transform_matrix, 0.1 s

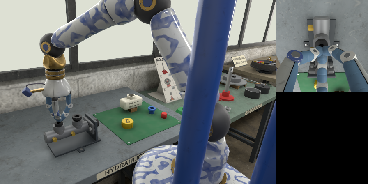R 389 358 945, 1 1 -100, 97 -26 0, 0, tips 0 -5 145, 5 4 146, -5 3 146. Camera -314 388 1315, 84 -39 -37, -40 -91 5
matrix: 0.262 0.965 0.006 0.389 0.965 -0.262 0.006 0.358 0.007 0.004 -1.000 0.945; gripper: 0.000; thumb: 0.000 -0.005 0.145; index: 0.005 0.004 0.146; middle: -0.005 0.003 0.146

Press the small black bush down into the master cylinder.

matrix: 0.262 0.965 0.007 0.397 0.965 -0.262 0.004 0.327 0.006 0.006 -1.000 0.963; gripper: 0.047; thumb: 0.000 0.024 0.123; index: -0.031 -0.018 0.109; middle: 0.031 -0.018 0.109
